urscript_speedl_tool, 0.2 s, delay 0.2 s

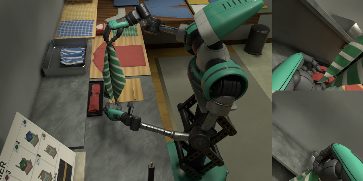R -135 645 1096, -41 91 -11, -88 -42 -21, 0, tips 15 44 122, 21 55 125, 4 55 125, -12 51 122, -28 53 109. L -137 1011 1025, -14 24 96, 99 0 14, 34, tips 15 -23 124, 21 -71 125, 4 -72 125, -12 -72 121, -28 -74 109. Base. Camera 1210, 0 66 75, 100 0 0

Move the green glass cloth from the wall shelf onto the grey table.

speedl(in_tool([0.000, 0.000, 0.000, 0.00, 0.00, 0.00]), a=5) # right
rq_move(255) # right
set_thumb([0.000, 0.000, 0.000]) # right
set_index([0.000, 0.000, 0.000]) # right
set_middle([0.000, 0.000, 0.000]) # right
set_ring([0.000, 0.000, 0.000]) # right
set_little([0.000, 0.000, 0.000]) # right
speedl(in_tool([0.000, 0.002, 0.037, 0.00, 0.00, 0.00]), a=5) # left
rq_move(175) # left
set_thumb([0.000, 0.000, 0.000]) # left
set_index([0.000, 0.000, 0.000]) # left
set_middle([0.000, 0.000, 0.000]) # left
set_ring([0.000, 0.005, 0.000]) # left
set_little([0.000, 0.005, 0.000]) # left
set_base([0.000, 0.000, 0.00])
